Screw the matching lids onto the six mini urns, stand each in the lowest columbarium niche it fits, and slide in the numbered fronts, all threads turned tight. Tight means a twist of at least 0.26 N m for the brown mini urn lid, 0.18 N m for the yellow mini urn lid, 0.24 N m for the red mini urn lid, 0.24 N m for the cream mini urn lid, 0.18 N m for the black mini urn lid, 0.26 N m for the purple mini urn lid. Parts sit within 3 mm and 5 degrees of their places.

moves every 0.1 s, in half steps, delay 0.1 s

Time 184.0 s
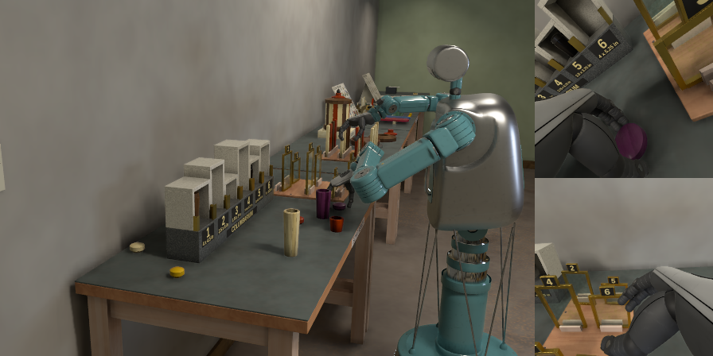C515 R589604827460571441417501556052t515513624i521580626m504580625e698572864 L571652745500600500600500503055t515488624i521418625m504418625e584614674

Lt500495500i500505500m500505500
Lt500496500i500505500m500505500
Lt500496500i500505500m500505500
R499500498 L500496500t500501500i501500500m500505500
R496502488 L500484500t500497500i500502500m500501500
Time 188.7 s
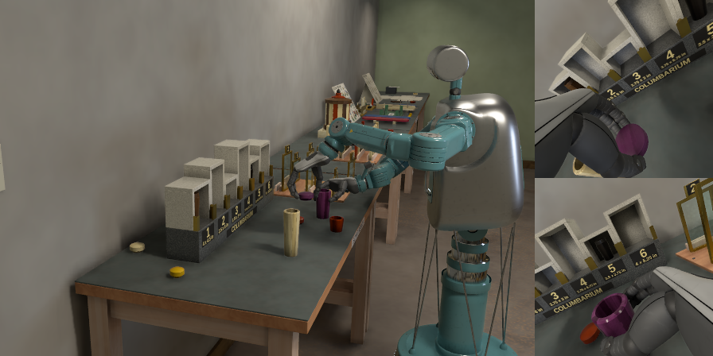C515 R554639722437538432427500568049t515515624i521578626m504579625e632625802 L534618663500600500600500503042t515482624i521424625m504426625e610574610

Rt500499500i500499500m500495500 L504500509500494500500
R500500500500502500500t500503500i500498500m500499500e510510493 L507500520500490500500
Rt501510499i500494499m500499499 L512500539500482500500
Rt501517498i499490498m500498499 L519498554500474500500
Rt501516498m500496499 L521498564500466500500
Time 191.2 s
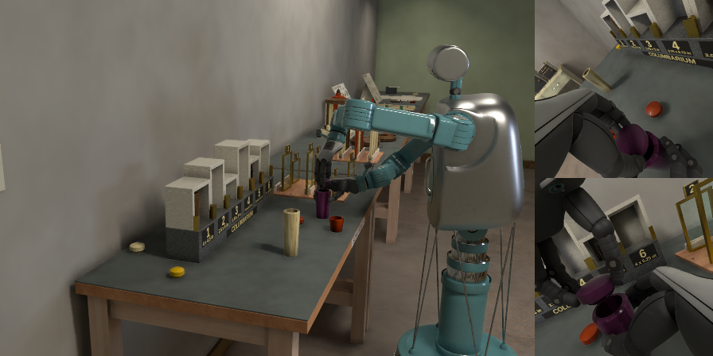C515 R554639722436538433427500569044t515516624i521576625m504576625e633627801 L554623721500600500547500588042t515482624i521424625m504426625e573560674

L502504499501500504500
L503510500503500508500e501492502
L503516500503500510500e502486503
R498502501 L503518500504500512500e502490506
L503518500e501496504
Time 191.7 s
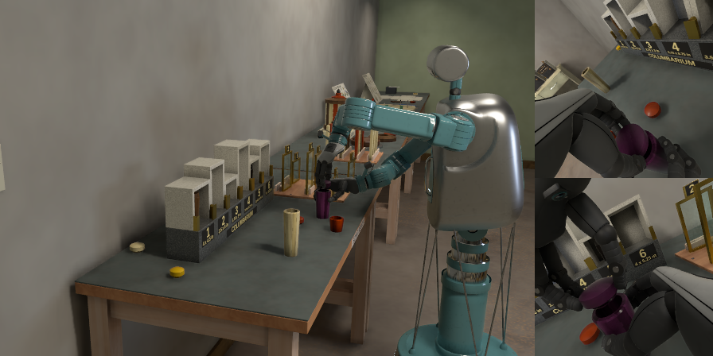C515 R554639722436538433427500569044t515516624i521576625m504576625e633627801 L554625721494600501547501588042t515482624i521424625m504426625e573558674

L500514500e501496504
L500510500501500502500e502490506
R500500500 L500508500e502488503
hold
L499504498499500498500t500484497
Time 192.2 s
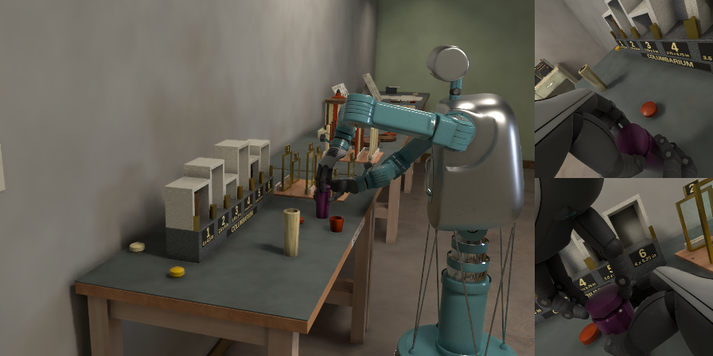C515 R554639722436538433427500569044t515516624i521575625m504576625e633627801 L554628721491600503547502588042t516482624i522425625m504426625e574556675

hold
hold
Lt500487498i499508499m501504499
L500506500500498500500t500496500i500503500m500501500
Lt500501500i500499500m500499500
Lt500501500i500499500m500499500
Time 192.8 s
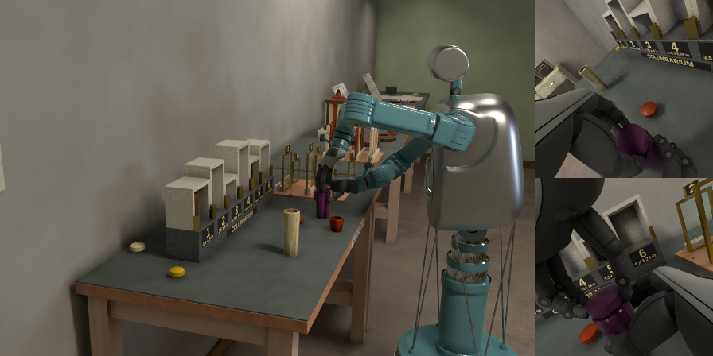C515 R554639722436538433427500569044t515517624i521576625m504576625e633627801 L554628721491600502546502589043t515483625i522424625m504426625e574556675

L499502498500502497500t500502500i500498500m500498500
L499500498499502496500t500502500i500498500m500497500
L497500500497500492500t500505500i500494500m500493500
L498500501497500490500t500506500m500492500
Rt500516498 L498498501497500490500t500504500
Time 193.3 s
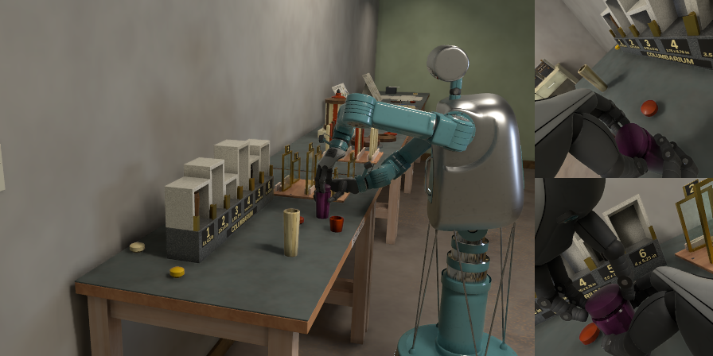C515 R554639722436538433427500569044t515516624i521575625m504576625e633627801 L554628721496600501546501589053t515488625i522419625m504420626e574557676

L497498500498500494500
hold
hold
hold
L500500500500502500500t500494500i499505500m500505500
hold
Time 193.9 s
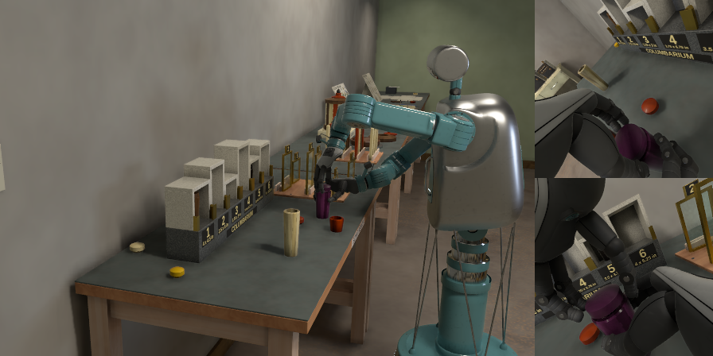C515 R554639722436538433427500569044t515516624i521575625m504576625e633627801 L553628721499600500547500588059t515490625i522417625m504416625e574557676

L500500500500502500500i500505500m500505500
L500500500500502500500t500496500i500505500m500505500
L500500500500504500500t500496500i500505500m500505500
L500500500500506500500t500501500i500505500m500505500
L500500500500516500500i500499500m500505500
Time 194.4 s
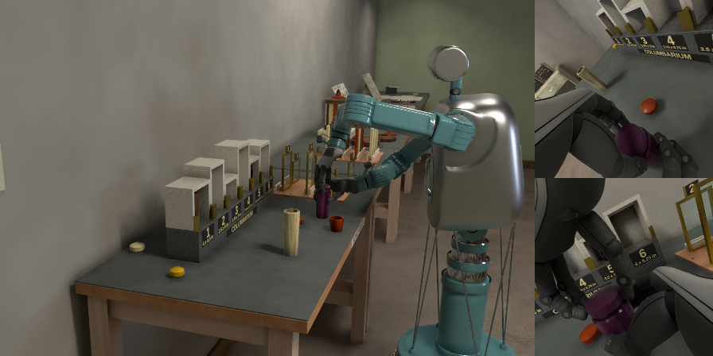C515 R554639722436538433427500569044t515516624i521575625m504576625e633627801 L553628721499600500549500587045t516484625i521424626m504424626e574557675

L500500500500528500500t499499500i500501500m500501500
L500500500500544500500t500491499i500504499m500501499
L501500502500558500500t500485498i500509499m501503499e505484464
L501500502502578499500t501483497i500511498m501505498
L501500502502594499500e512486427
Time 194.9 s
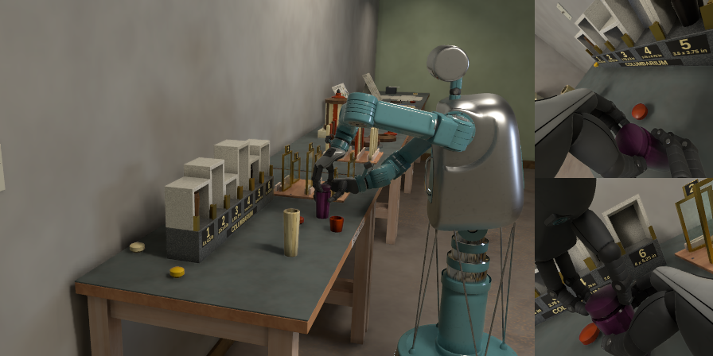C515 R554639722436538433427500569044t515516624i521575625m504576625e633627801 L553628721499600500573500568043t516483625i521425625m504426625e574555670

L503500500500602500500t500484497i499513497m500507498
L503500500500604500500i499513498e524498406
L504500502502606499500
L504500499502604499500e535510408
L504502499502600499500
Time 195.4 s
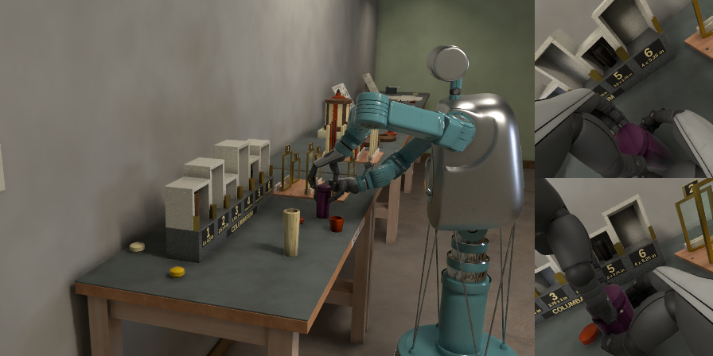C515 R554639722436538433427500569044t515516625i521575625m504575625e634627801 L554628721500600500599500484042t516483624i521425625m504427625e580554648

L504502499500598497500
L503502498500586497500e523490467
Rt499517497i500491499m500496499 L502502499500570497500
L499502498499562498500e504504489
L498500497499560498500e497532487
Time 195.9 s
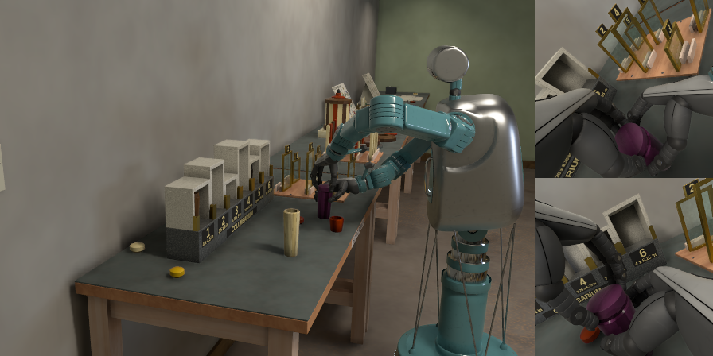C515 R554639721437538432427500569042t516516625i521572625m504574625e633627801 L554628721500600500551500414042t516482624i521425626m504426625e586554635

L499502496499564498500e493556490
L499504496499566498500e487568500
L499502496498572497500e484564509
L500502493498584497500
L501504494498596497500
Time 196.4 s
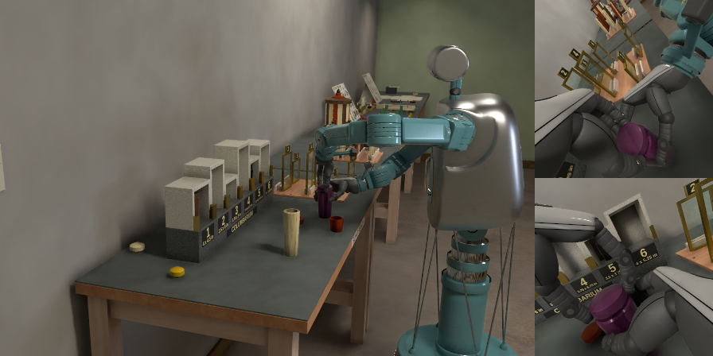C515 R554639721437537432427500568042t515517624i521572625m504574625e633627801 L554628721499600500492500400042t517482624i521424626m504426625e583568636

L501504494498604497500e463520574
L499504496498606497500
L498504494496606498500
L498504494496606498500e472504602
L498504494497606500500e478492603
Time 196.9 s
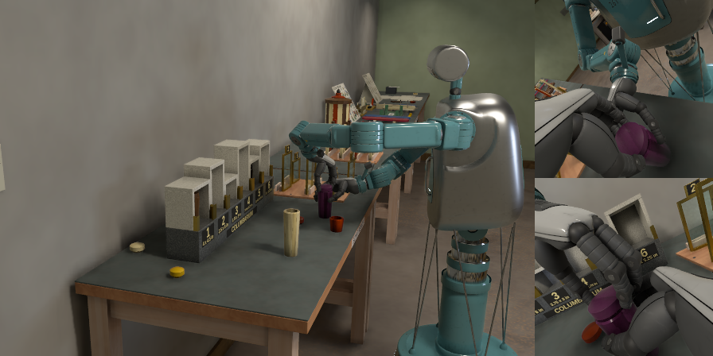C515 R554639720436537432427500568042t515517624i521573625m504574625e633627800 L554628721500600501415500447042t515481624i521423626m503426625e574572658

L496504495496606501500
R500502510500500500500 L496506495496606501500e494492588
L496504495496600501500
L496504495496584501500e502488552
L496504495496562501500e502480536
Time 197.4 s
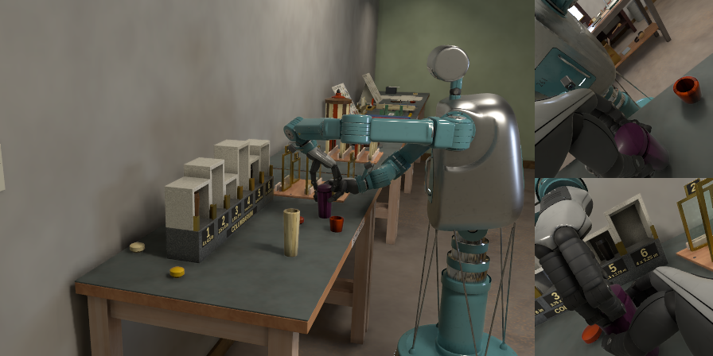C515 R554639721436537432427500568042t515517624i521573625m504574625e633627800 L554628721500600502406500535042t513482624i521424626m503426625e572570678

L496504495496534501500
hold
L499504496t504485498m501507499
L499504496
Rt498514497
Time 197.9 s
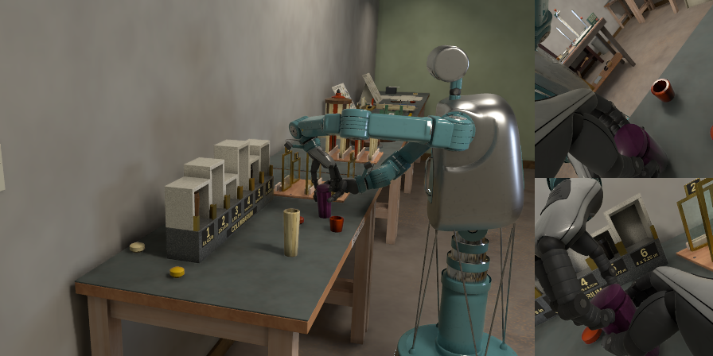C515 R554639721437537432427500568042t516517624i521574626m504575625e633627801 L554628720500600501416499555042t513483624i521425626m503426625e572567680

Rt499506499i500497499m500498499
Rt500499500i500501500m500501500 Lt505484497
Rt500499500
Rt500499500i500501500m500502500
Rt500499500i500502500m500502500
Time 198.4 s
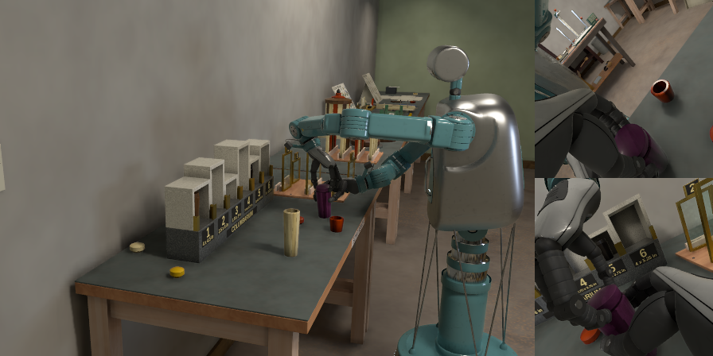C515 R554639721436537432427500569047t516514625i522576626m504576625e633627801 L553628720500600500416499555042t515483624i521425626m504427625e572567680

Rt500498500i500504500m500504500
Rt499496500i500507500m500505500
Ri500505500
Rt499498500
Rt500501500
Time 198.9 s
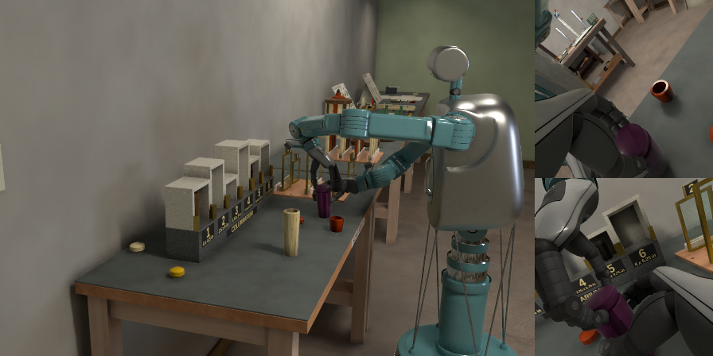C515 R554639722436537432427500569057t515510625i522582626m504582625e633627801 L553628720500600500416500555042t515483624i521425626m504427625e572567680

R501500502 L504506502
R504500502 L506506505
R508500504 L508504507
R509500506 L509504508
R508500507 L509504508
R508498507 L510504507
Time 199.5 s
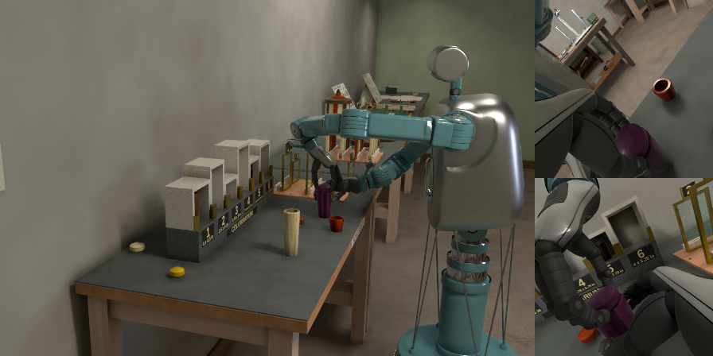C515 R556639723436537432427500569056t515511625i522582626m504582625e634628803 L555628722499600500416499555042t515483624i521425626m504427625e572568681

R505498504 L508504504
hold
L503502500
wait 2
L502502499499498498500t502489499i500508499m500503500
L500502497499496498500t500497500i500502500m500501500
L498502494t500501500i500499500m500499500
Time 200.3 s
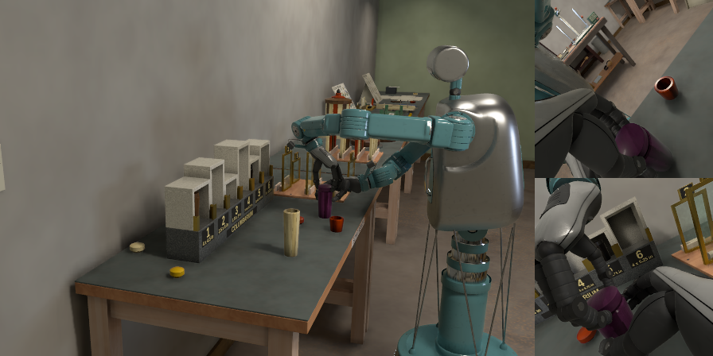C515 R557638723436537432427500569056t515511625i522582626m504582625e635628804 L556628722499600500416499554042t515483624i521425626m504427626e572568681

L497500492499492498500t500501500i500499500m500498500
R497500500 L496500495500482500500t500502500i500498500m500498500
R495500496 L499500498500472500500t500502500i500497500m500497500e500498490
L500500500500456500500t500506500i500493500m500492500
L502500499500442500500
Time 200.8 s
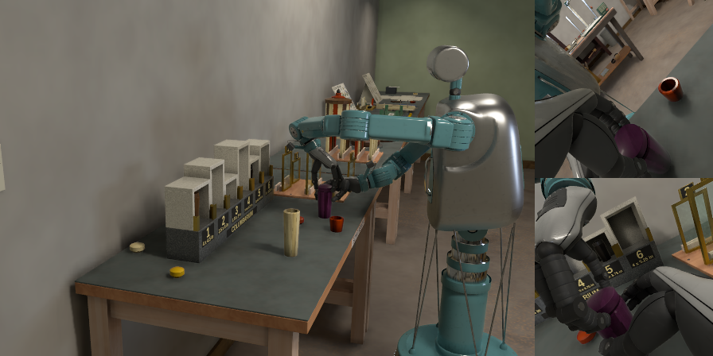C515 R556638723436537432427500569056t515511625i522582626m504582625e635627803 L555628721500600500408500540049t515487624i521422626m504424626e572568678

L503502500500422500500t500502500e500504447
L503500500500406500500i500499499
L503498500502398499500e509498413
L503498500502396499500
L501498502500394500500e521490406
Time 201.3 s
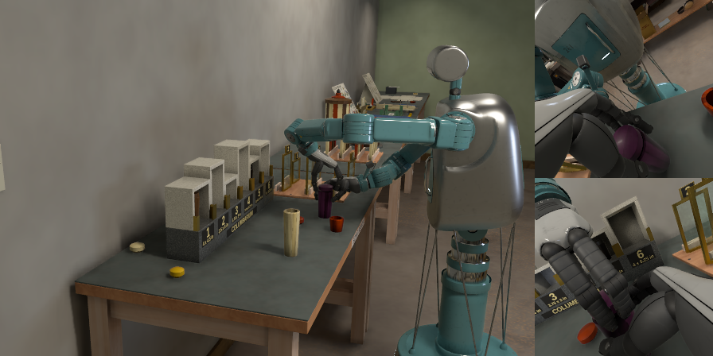C515 R556638723436537432427500569056t515511625i522582626m504582625e635627803 L556629721500600499407500463057t515490624i521417625m504417626e574568659

L501500502500394500500
L501500502501396502500e535480410
L501500502503398500500
L501498502503404500500
L501500502500412500500e526462462
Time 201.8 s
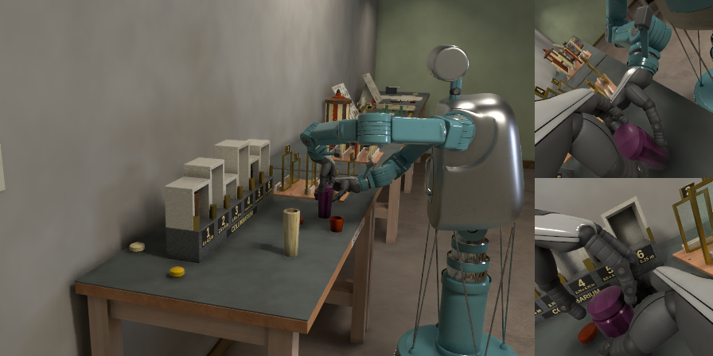C515 R556638723436537432427500568056t515511625i522582626m504582625e635627803 L556629722500600499476499403057t515490624i521417625m504417626e582563638

L501500502500420500500
L502498503502430499500
L502498503502436499500
L501500502500436500500e502498496
Re499498498 L500502503500430500500e496536491
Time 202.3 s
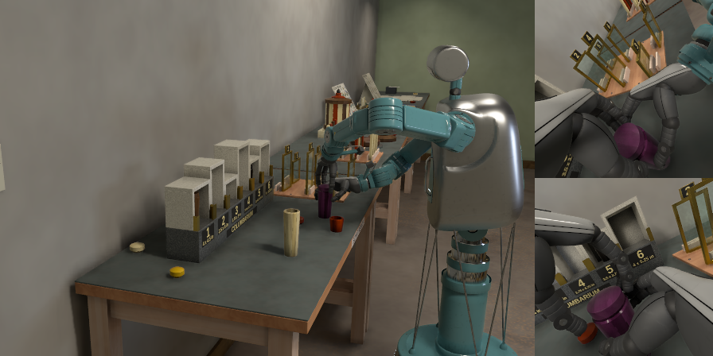C515 R556638723436537432427500569056t515511625i522582626m504582625e635628803 L556629722500600499536499407057t515490624i521417625m504417626e586554636

L496500501500422500500e489552499
L494498502501412502500
L496498501501402502500
L496500501501398502500
L496500501500396500500e462494589
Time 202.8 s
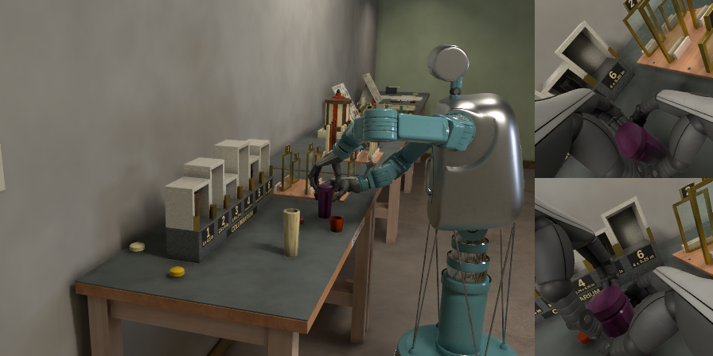C515 R556638723436537432427500569056t515511625i522582626m504582625e635627803 L556629722501600500589500455057t515490624i521417625m504417626e582562639

L496500501498394501500
L497500500497394500500e473488606
L499500498497394500500
L499500498497394500500e489490594
L500502500499404498500e499470584
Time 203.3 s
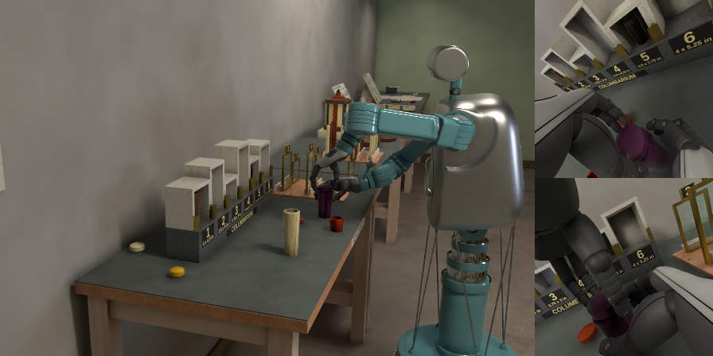C515 R556638723436537432427500569056t515511625i522582626m504582625e635627803 L555628722500600500584500555057t515490624i521417625m504417626e573561668

L498498501498422501500e503472563
L500498500498448501500e503484540
L499502498500476500500
L499500498
hold
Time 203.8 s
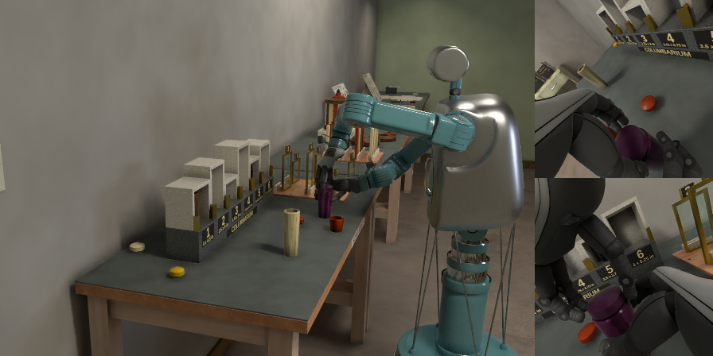C515 R556638723436537432427500569056t515511625i522582626m504582625e634628803 L555629722500600500547500588057t515490624i521417625m504417626e574556677

L501500502500500500500
hold
Rt500503500i499497500m500498500 Lt500497500i500503500m500503499
R502502503t500505500i499495500m500495500 L501500502500502500500t500494500i500506500m500506499
R504502505i500495500 L502500503m500505500
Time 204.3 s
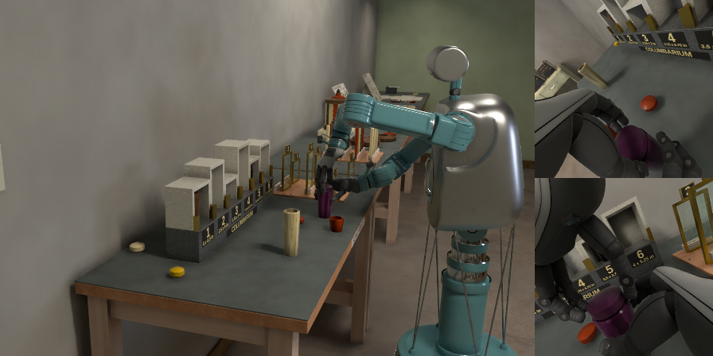C515 R556638723436537432427500569054t515512625i521581626m504581625e635628803 L555628722500600500546500589055t515488624i521418625m504419625e574556677

Rt500504500i500495500m500495500 L501500504500502500500t500495500i500505500m500505500
R501500502t500499500i500499500m500495500 L498500501500502500500t500501500i500505500m500504500
Rm500495500 L499500498500502500500m500505500
Rt500507499i500495499m500499500 L500500500500502500500i500499500m500505500
Rt501522496i500487497m500496498 L500500500500506500500m500505500
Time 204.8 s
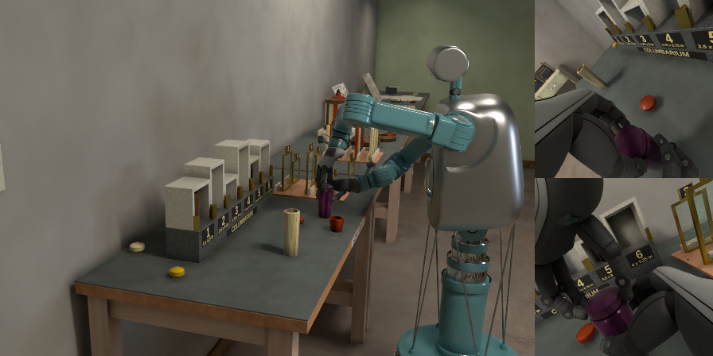C515 R556639724436537432427500569049t515513625i521578626m504575625e635628804 L555629722500600500548500588046t515486624i521425625m504426625e574556678

Rt502534491i499480495m500492497 L500500500500510500500t501487499i500507499m500502499
Rt503534491i499478495m500490497 L500500500500520500500t502473495i499516497m501505498
Rt503535490i499477494m501488497 L501500502500532500500t502463491i499522495m501509497
L500500500500544500500t502466491i499520495m501510497
L500500500500556500500t502466490i499522494m501513496e504484466
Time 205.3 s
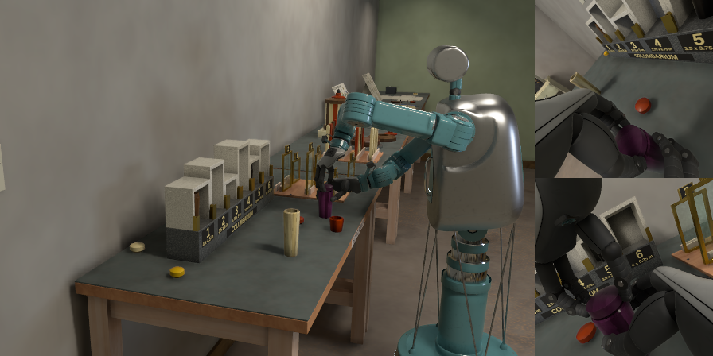C515 R556639724436537432427500569044t515517624i521576625m504575625e635628804 L555628723500600500564500577041t516483624i521427625m504427625e574555674

L500502500500574500500
L502502499500590500500t501466490
L502502499502596499500e514490413
L503502500502598499500
L503502500500600500500e525502408
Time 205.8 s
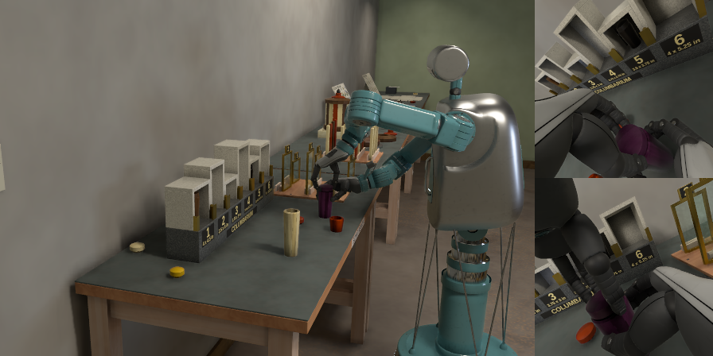C515 R556639724436537433427500569044t515517624i521575625m504575625e635628804 L555629723500600500599500514041t517483625i521427625m504428625e577552656

L504502499500600500500
L504502499502600499500
L504502499502598499500t498466490e528522425
L504502499500586497500
L503502498500574497500
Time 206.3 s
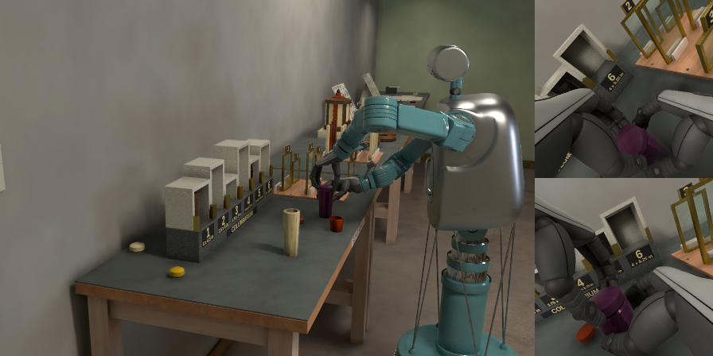C515 R557639724436537433427500569044t515516624i521575625m504574624e635628804 L556629723499600500578500438040t517483625i521426625m504427625e583555639

L502502499500570497500
L500502497502566499500e501512492
L499502498502564499500e496544491
L500502497500566497500e491564494
L500502497499576498500e485576507
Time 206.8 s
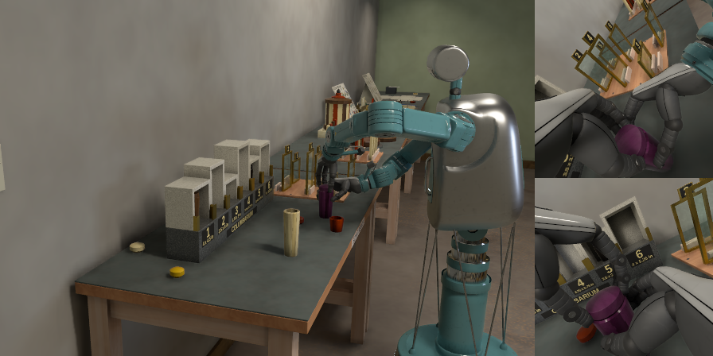C515 R556639723436537433427500569044t516516624i521575625m504574624e635628804 L556629723499600500521500402041t515482624i521427625m504427625e585562635

L502502496499588498500
L501504494498596497500
L499502496498596497500
L500502497500584497500
L500502497499568498500
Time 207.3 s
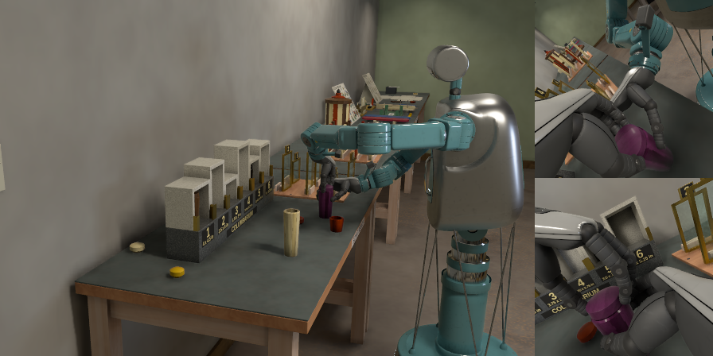C515 R556639723436537433427500569044t516516624i521575625m504574624e635628803 L556629722499600500445500417040t515482624i521426625m503427625e578573646

L500502497499540498500
hold
L500502497497502500500
hold
hold
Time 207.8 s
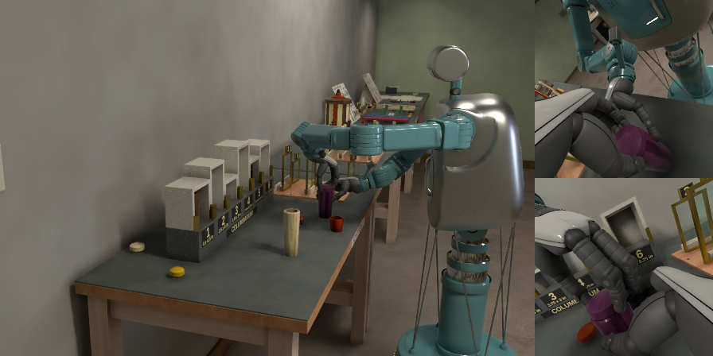C515 R556639723436537433427500569044t516516624i521575625m504574624e635628803 L556629722500600501426501433041t514482624i521426625m503427625e576574651

Rt500520496i500488498m500494499 Lt500481496i500513497m501508498
Rt500502500i500499500m500499500 L501502494t500498500i500501500m500501500
Rt500499500i500501500m500501500 L502502493499496498500t500501500i500499500m500499500
Rt500499500i500502500m500502500 L502500493499492498500t500501500i499499500m500499500e503492490
R502498499t501500500i500502500m500503500 L501500494499482498500t500502500i500498500m500498500
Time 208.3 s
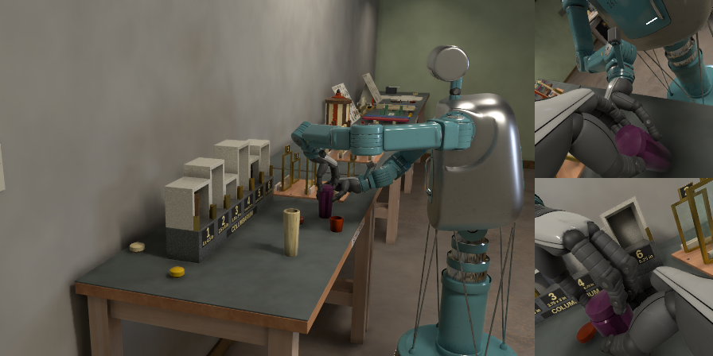C515 R556639723436537433427500569048t516512625i521576625m504575625e635628804 L556629722500600501427500432044t514484624i521425625m503425625e576573650

R502498496t500499500i500503500m500503500 L502500499499472498500t501502500i500498500m500498500
Rt500496499i500506500m500506500 L503500500499458498500t501507500i500492500m500493500
Rt499497499m500504500 L501500502500444500500t501506500i500494500m501492500
Rt499499500i500503500m500503500 L500500500500426500500t501503500m501495500e527484444
Rt499501500 L501500502500412500500m501499500
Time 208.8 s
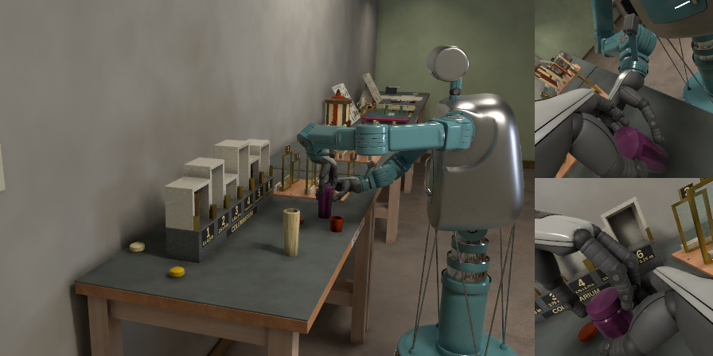C515 R557638723436537432427500569057t516509624i521582625m504581625e635628803 L556629721500600500457500410058t514490625i521418625m504417625e581571640

L501498502500412500500
Rt500501500 L500498503502418499500t500499500
Rt500501500 L500500503502420499500
L501500502500422500500
L501500502500424500500e502506499
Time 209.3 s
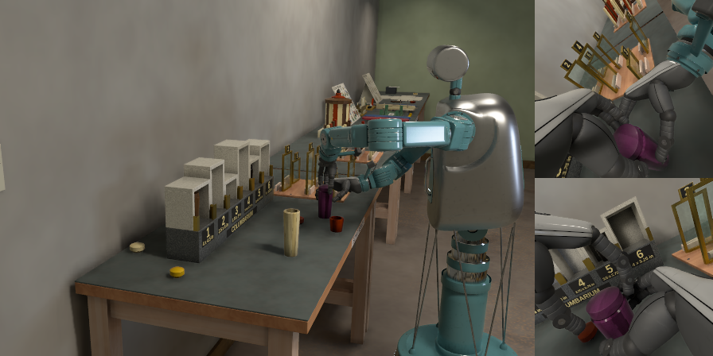C515 R557638723436537432427500569056t515511624i521582625m504582625e635628803 L557629721501600500531499405057t515490625i521417625m504417625e586566632

L498500501500418500500e493526508
L496500501500408500500
R500500500 L494498502501404502500
L495498504501402502500
L497500502500400500500e461500580
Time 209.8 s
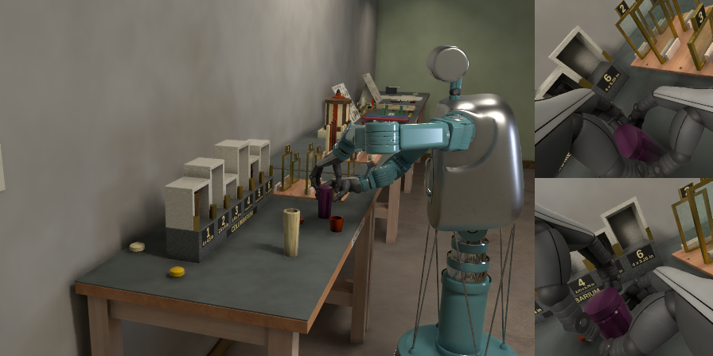C515 R557638723436537432427500569056t515511624i521582625m504582625e635628803 L556629722500600500589500455057t515489625i521417625m504417625e581570639

L498500501500400500500e462492592
L497502500498400501500e467492598
L497502500497400500500e473492596
L497500500499402498500e483468596
L499500498499402498500e493444596
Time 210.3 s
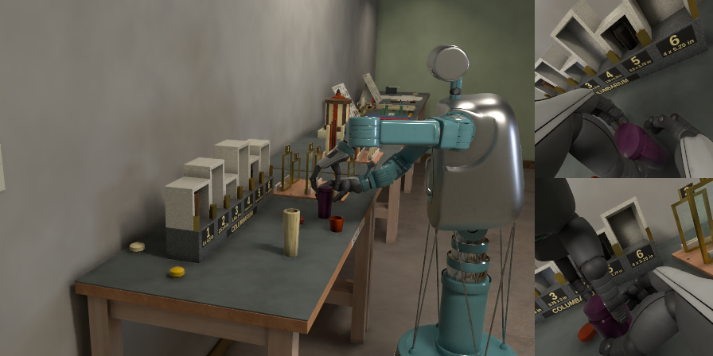C515 R557639723436537432427500569056t515511624i521582625m504582625e635628803 L556629722500600501591499542057t515489625i521417625m504417625e573567663

L499500498497400500500e502432592
L499500498497402500500e509440584
L499498498498414501500e510460563
L499498498500432500500e510472543
L502500499500458500500
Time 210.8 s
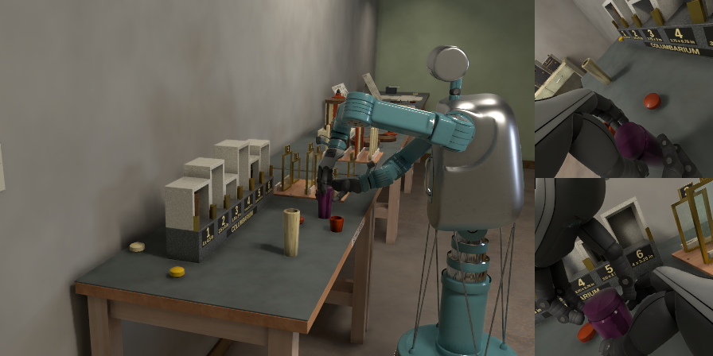C515 R557638723436537432427500569056t515511624i521582625m504582625e635628803 L555629722500600500529500596057t515489625i521417625m504417625e574554682

L500500500
hold
hold
R499500498t500502500i500498500m500499500 L499500498t500499500i500502500m500502500
R496500495t500505500i500495500m500496500 L496498495500502500500t500495500i500505500m500505500
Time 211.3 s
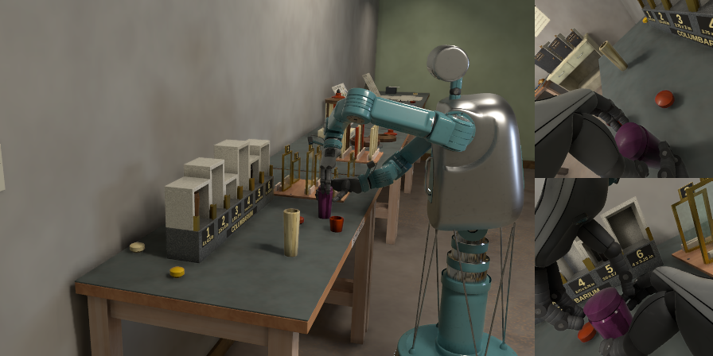C515 R557639723436537432427500569056t515511624i521582625m504582625e635628803 L555629721500600500517500599057t515489625i521418625m504417626e575554683

Rt500505500 Li500505500m500505500
Rt500505500i500495500m500496500 L499500498500502500500t500495500i500505500m500505500
R500498500t500504500i500495500m500496500 L500500500500504500500t500496500i500505500m500505500
Rt500499500i500500501m500496500 Lt500501500i500505500m500505500
Rt500501500m500501500 L499500498500504500500i499500500m500505500
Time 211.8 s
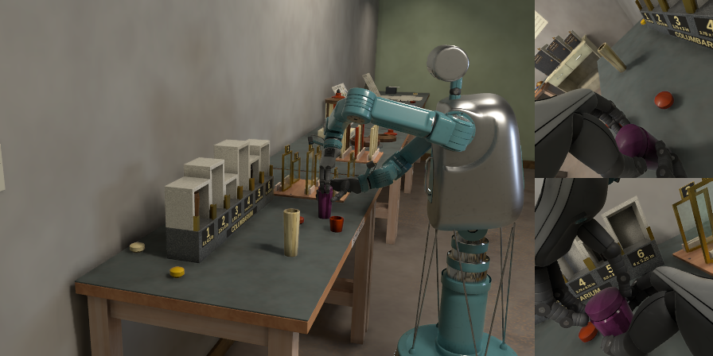C515 R556638722436537433427500569047t515515624i521577626m504576625e635628802 L555629721500600500519500598045t515485625i521424626m504425626e575553682

Rt501514499i500492499m500498500 L500500500500510500500i500499500m500506500
Rt502528494i499482496m500493498 L500500503500522500500t501492499i500504499m500502499
Rt503535490i499476494m500488497 L500500503500532500500t501477496i500514497m500505498e504484492
L501502502500544500500t502466491i499521495m500509496
Rt503535489i500475493m500486497 L500500500500554500500t502465490i499523494m500511496
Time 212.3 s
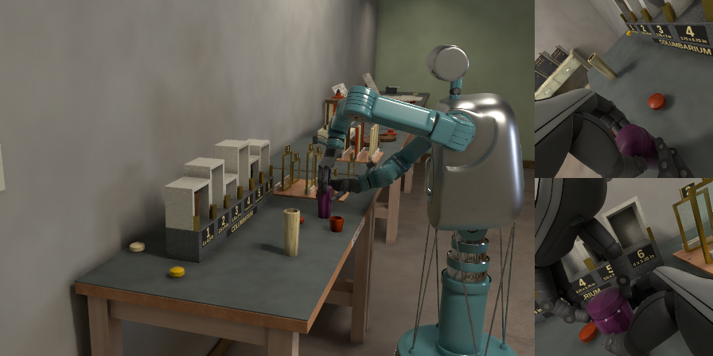C515 R556638722436537433427500569043t515518624i521576626m504576625e635627802 L555629721500600500541501591041t516483624i521426625m504428625e575551680

L500500500502572499500t502465489i499524493m501512496
L501502502502588499500t501465490e505482448
L501500502503594500500t501468491i499522494m501511497
L502500503503596500500t499474494i499519496m501510498e512484430
L502502503502598499500t499470492i499521495m501510497e512502413
